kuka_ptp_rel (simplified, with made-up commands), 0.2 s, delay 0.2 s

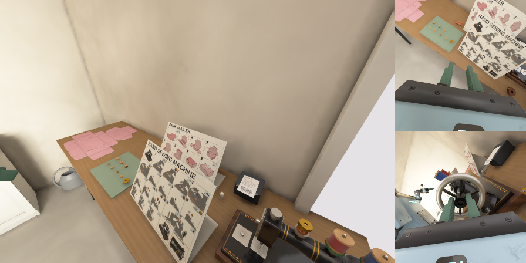R joints -12 18 61 114 -50 93 -27, 233 -429 993, 62 79 1, 55 -42 -72, 27. L joints 82 112 -34 133 -74 62 17, 374 413 1198, 67 -16 -73, -23 -97 0, 30. Torso joints 453. Base. Camera 177 1 1398, 89 2 -45, 2 -100 0

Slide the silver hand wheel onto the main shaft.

R: PTP_REL {A1 0.15, A2 -0.02, A3 -0.25, A4 0.24, A5 0.08, A6 -0.12, A7 0.11}
R: GRIP(18.7)
